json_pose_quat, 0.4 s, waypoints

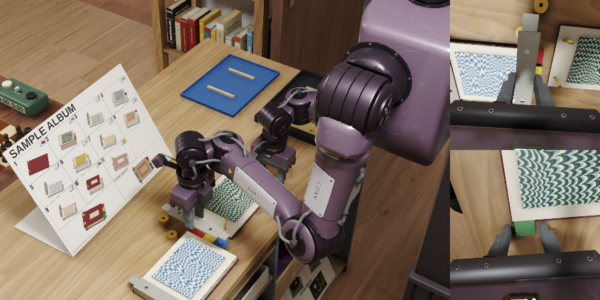R 377 -69 14, -1 0 -100, 100 0 -1, 45. L 418 217 97, -1 0 -100, 0 -100 0, 29. Base. Camera -227 1034 1204, 43 -63 -65, -83 -56 0
{"right": {"position": [0.377, -0.069, 0.014], "rotation": [0.002, -0.706, -0.708, 0.002], "gripper": 0.045}, "left": {"position": [0.418, 0.217, 0.097], "rotation": [0.000, -1.000, -0.001, 0.003], "gripper": 0.029}, "base": [0.000, 0.000, 0.000]}

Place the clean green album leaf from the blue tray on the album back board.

{"right": {"position": [0.377, -0.070, 0.018]}, "left": {"position": [0.419, 0.213, 0.097], "gripper": 0.000}}
